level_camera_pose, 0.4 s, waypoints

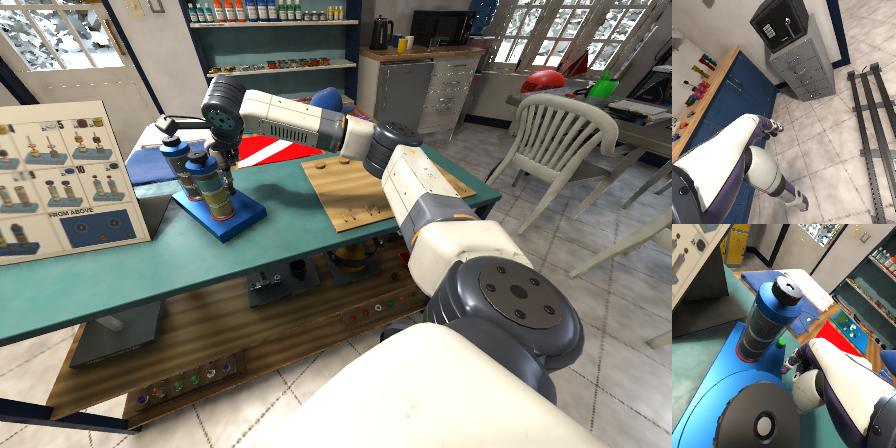R -288 321 503, -7 100 -6, -63 0 78, 17, tips 14 24 125, 15 70 126, 6 44 72, -10 41 65, -22 40 58. L -554 233 -562, 0 100 0, 62 0 79, 96, tips 15 12 123, 21 -106 124, 4 -106 125, -13 -107 122, -28 -104 102. Base. Head -45 44. Camera 400, 0 69 72, 100 0 0
R428580376493600494437500578017t500500500i500500500m500500500r500500500l500500500 L361558109500600500562500579096t500500500i500500500m500500500r500500500l500500500 B500500500 E500500

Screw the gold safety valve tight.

R440565379492599492431501573017m500500502r500500501l500499501 L362558109 E501500
